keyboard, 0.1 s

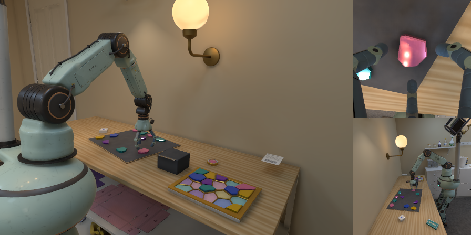R -177 439 1172, -1 100 0, 55 0 -84, 79, tips 0 -48 146, 41 24 146, -41 24 147. Base. Camera 493, 1 23 97, 100 -2 0

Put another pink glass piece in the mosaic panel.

-
